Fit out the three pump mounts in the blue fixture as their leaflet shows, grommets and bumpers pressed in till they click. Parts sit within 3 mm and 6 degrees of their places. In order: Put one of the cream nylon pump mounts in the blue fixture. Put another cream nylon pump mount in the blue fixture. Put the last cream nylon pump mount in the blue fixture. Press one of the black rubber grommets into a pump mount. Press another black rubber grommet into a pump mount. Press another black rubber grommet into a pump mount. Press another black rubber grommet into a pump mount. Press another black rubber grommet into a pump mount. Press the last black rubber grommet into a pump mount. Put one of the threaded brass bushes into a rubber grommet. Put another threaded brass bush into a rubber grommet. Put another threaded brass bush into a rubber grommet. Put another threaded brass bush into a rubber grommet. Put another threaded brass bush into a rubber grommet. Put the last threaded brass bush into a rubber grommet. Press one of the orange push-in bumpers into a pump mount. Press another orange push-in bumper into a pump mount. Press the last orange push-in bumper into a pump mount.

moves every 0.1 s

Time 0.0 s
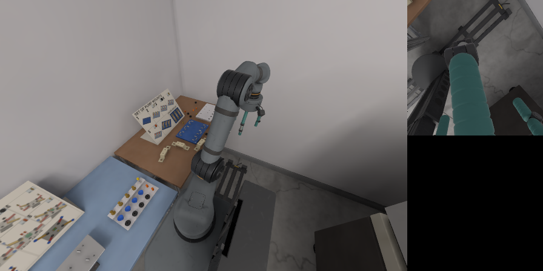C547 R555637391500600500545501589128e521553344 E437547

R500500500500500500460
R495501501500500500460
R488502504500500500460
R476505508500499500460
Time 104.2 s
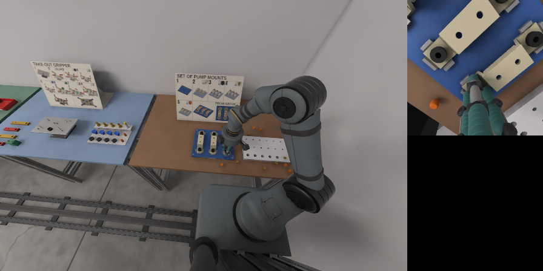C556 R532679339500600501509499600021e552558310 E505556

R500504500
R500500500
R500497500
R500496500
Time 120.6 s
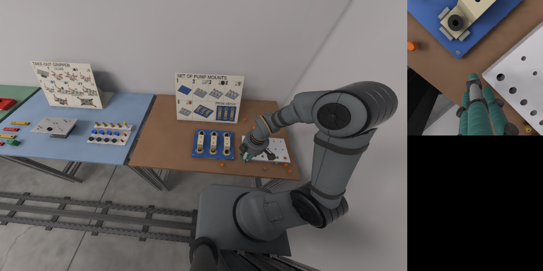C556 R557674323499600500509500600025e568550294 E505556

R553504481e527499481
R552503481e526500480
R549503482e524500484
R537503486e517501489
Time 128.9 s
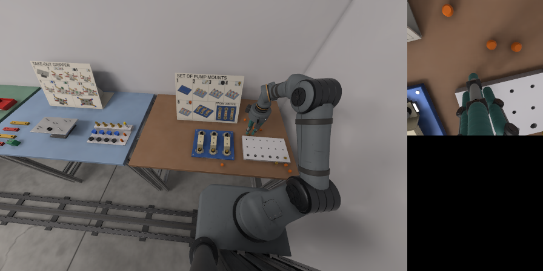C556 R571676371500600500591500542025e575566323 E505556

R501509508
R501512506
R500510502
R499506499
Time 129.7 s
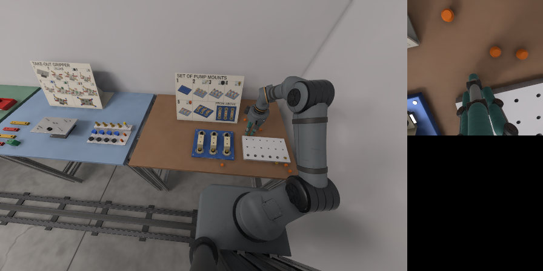C556 R571680373500600500591500542021e574570326 E505556

hold
hold
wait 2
R499499502
R499499505
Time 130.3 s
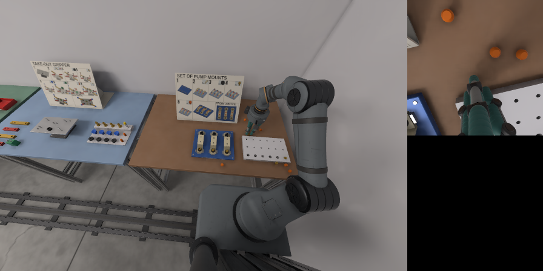C556 R571680373500600500591500542018e574570327 E505556

R499500506
R499501505500500500507
hold
hold
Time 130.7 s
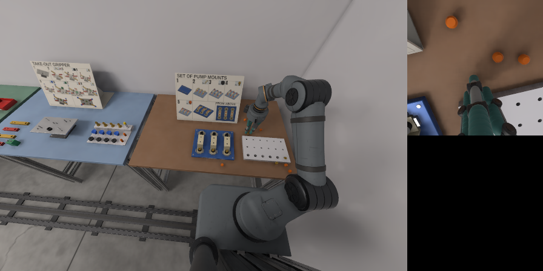C556 R570680375500600500591500542019e574571328 E505556

hold
hold
R500500497
R499500493
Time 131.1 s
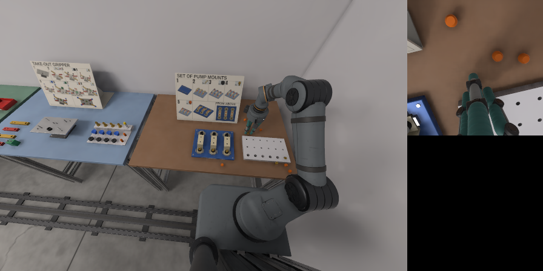C556 R570680374500600500591500542025e574570328 E505556

R499500494
hold
hold
hold
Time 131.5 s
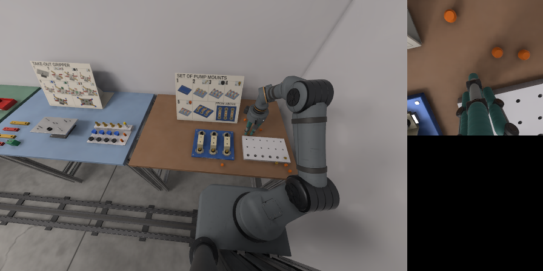C556 R570680373500600500591500542025e574570327 E505556

R500500500500500500475
hold
hold
hold
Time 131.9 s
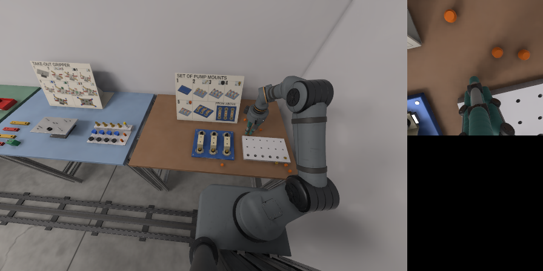C556 R570680373500600500591500542014e574570327 E505556

hold
hold
hold
hold
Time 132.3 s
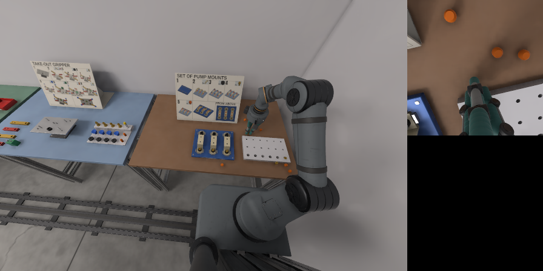C556 R570680373500600500591500542012e574570327 E505556

hold
hold
R500493500
R498485500
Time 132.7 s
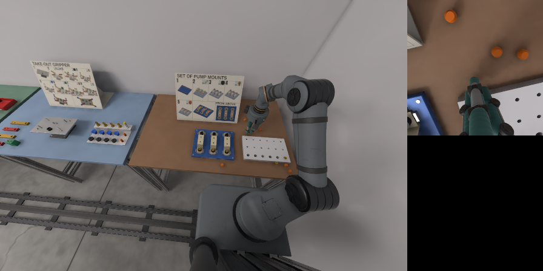C556 R570678373500600500591500542012e574569326 E505556

R485480499
R470480499
R457486499
R450494499
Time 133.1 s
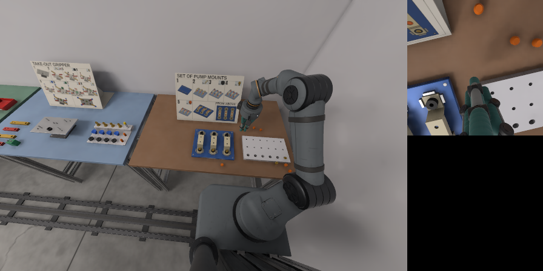C556 R559671373500600500591500542012e568565324 E505556

R447499498
R448499498e472504502
R448499498
R448498498
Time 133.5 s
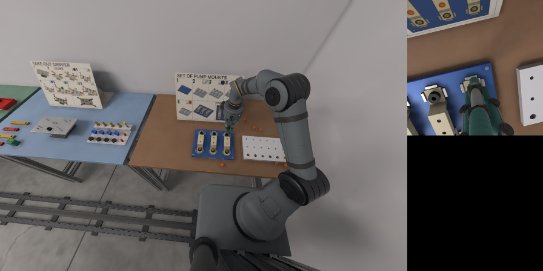C556 R534671372501600500591500542012e555566326 E505556

R447498499
R448499499
R448499499
R449498498
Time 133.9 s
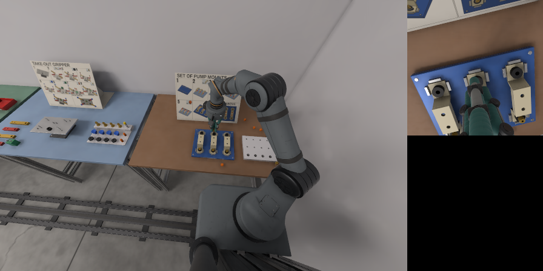C556 R514670372501600500591500542012e542567328 E505556

R450498498
R454500498
R469505499
R485509500e491511502
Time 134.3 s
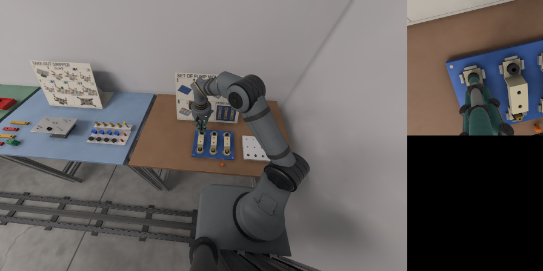C556 R495671371501600500591499542012e530570330 E505556

R496508501
hold
R500500500
hold
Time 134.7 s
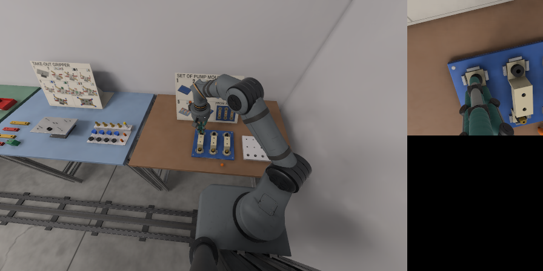C556 R495673371500600500591500542012e529573331 E505556

hold
R502501501
R503502501
R502503501
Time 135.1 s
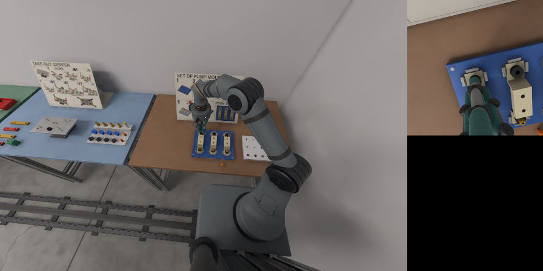C556 R495673371500600500591500542012e529573331 E505556

R501504500
hold
R500501500
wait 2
R500503500
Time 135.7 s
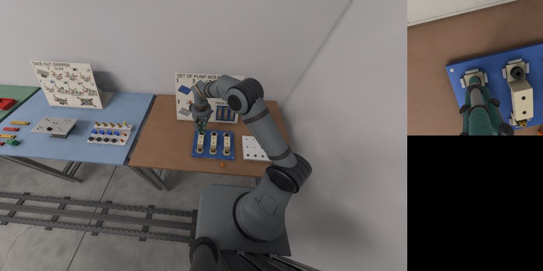C556 R495674372500600500591500542012e529573331 E505556

R500505500
R500506500
R500506500500500500510
R500504500500500500508
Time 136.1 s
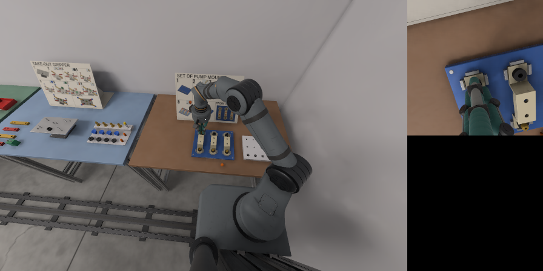C556 R495677371500600500591500542014e529575332 E505556

hold
hold
hold
hold
R500492500
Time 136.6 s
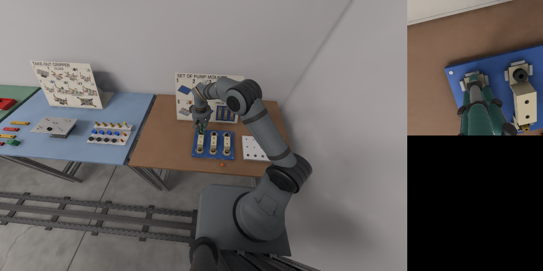C556 R495677371500600500591500542020e529575332 E505556

R502483499
R512474496
R524473491500500500505
R538483486
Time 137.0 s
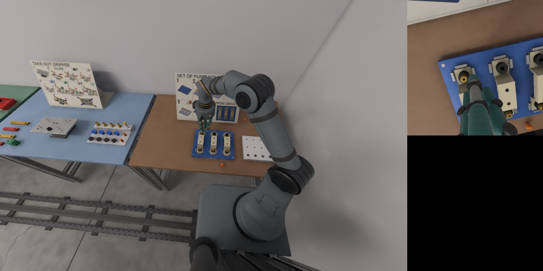C556 R502666369500600501591500542024e534568328 E505556

R548497483
R552503482
R552504481
R551504481
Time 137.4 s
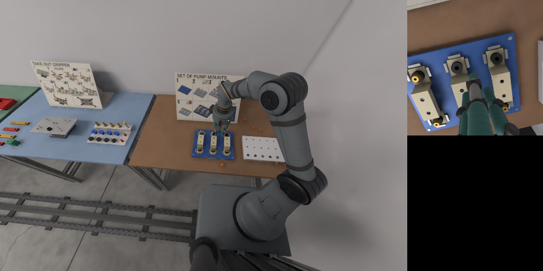C556 R524667361500600501591500542026e548561319 E505556

R551504481
R552503482
R552503482
R552504481e528496481
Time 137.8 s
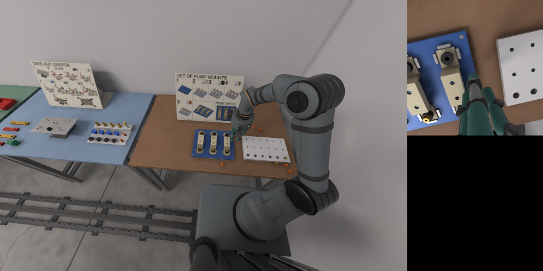C556 R544669354500600500591500542026e562557311 E505556

R551504481
R552504481
R552504482
R552504482
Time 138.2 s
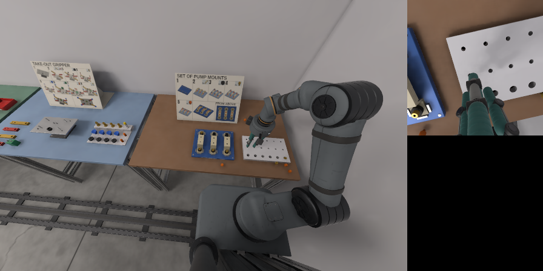C556 R569671345499600500591500542026e574556303 E505556

R552503482
R552503481
R552504481
R552504482
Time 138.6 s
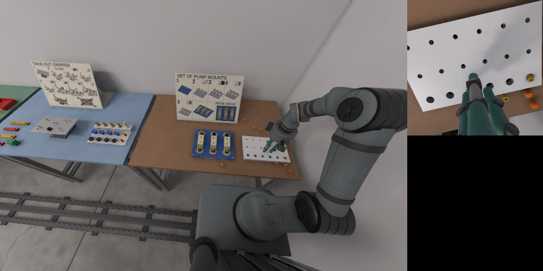C556 R591672337499600500591501542026e585555297 E505556

R552504481
R551503481e525505485
R547503483
R534505488
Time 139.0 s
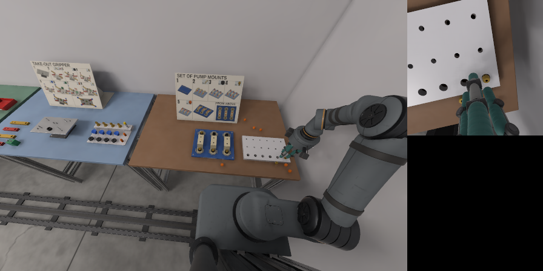C556 R611674329499600500591501542026e596556292 E505556

R520507494
R508505498
R502501499
R500499500500500499500
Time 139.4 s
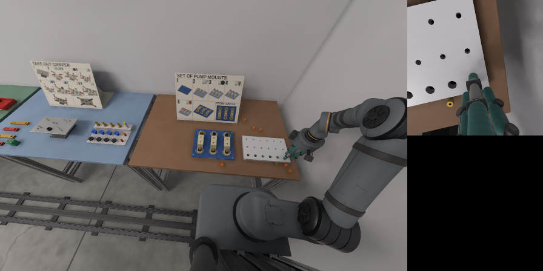C556 R615675328499600500591501542026e599557291 E505556

hold
R500501500
R500505500
R499509501
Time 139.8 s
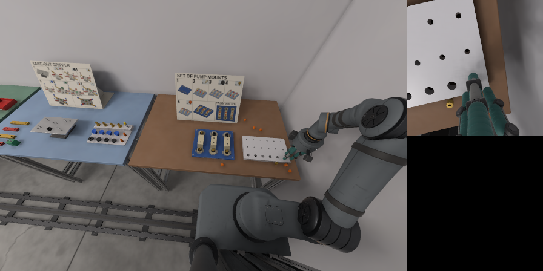C556 R615677328500600500591500542026e599558292 E505556

R499511502
R500511501
hold
hold
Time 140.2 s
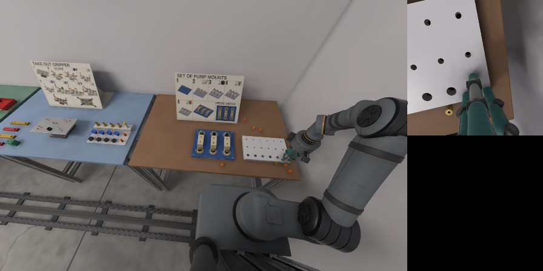C556 R615680328500600500591500542026e600560294 E505556

R500500500
hold
R500500500500500500475
R500500500
hold
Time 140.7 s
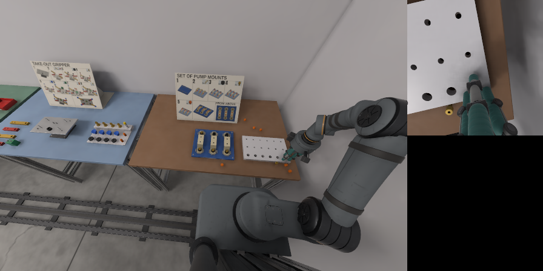C556 R615680328500600500591500542018e600560294 E505556

hold
hold
hold
hold
